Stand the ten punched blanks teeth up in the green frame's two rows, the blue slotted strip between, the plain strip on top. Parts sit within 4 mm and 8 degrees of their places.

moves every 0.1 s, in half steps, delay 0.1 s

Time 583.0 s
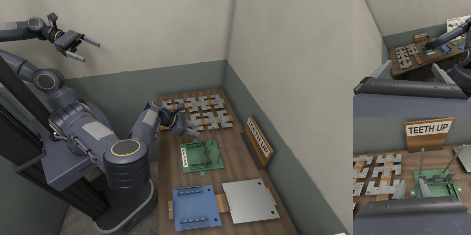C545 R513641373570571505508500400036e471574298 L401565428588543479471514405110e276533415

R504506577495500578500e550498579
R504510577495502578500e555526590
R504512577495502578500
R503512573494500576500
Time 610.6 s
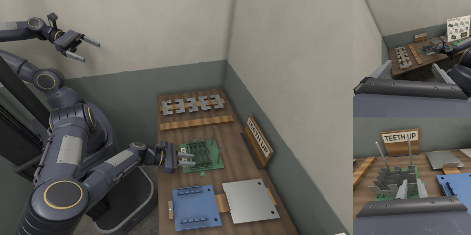C545 R507649336590542508509500400024e439577271 L401565428588543479471514405110e276533415

hold
hold
R498502499499500502510
hold
hold
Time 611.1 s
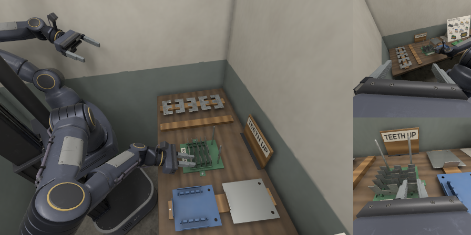C545 R507649336590542508509500400024e439577271 L401565428588543479471514405110e276533415

hold
R499498502
hold
R495494503
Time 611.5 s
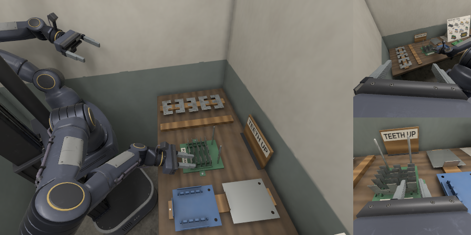C545 R507649335590543508509500400034e439577271 L401565428588543479471514405110e276533415

R489486501
R477474493505504504500
R463462484509510511500
R454462468517526525490
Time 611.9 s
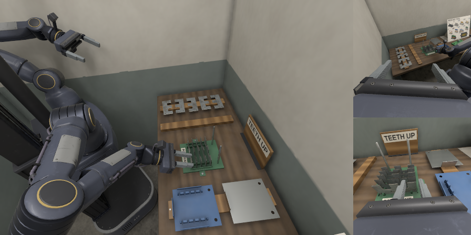C545 R502645334589545506506503400034e435569271 L401565428588543479471514405110e276533415

R456474450528546543500
R460486436534562551500e472342571
R466494432531572548500
R467500428525580546500e504370609
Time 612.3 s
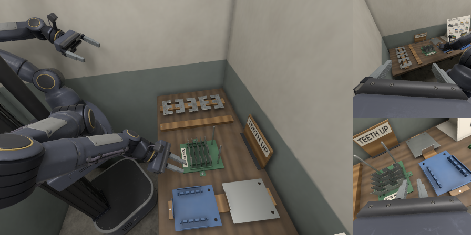C545 R494641321569571487463519409024e429541283 L401565428588543480471514405110e276533415

R471504427517584539500e526396618
R474504424510588535500e537428605
R478506421500592525500e541482549
R476510420493596523500e549526499
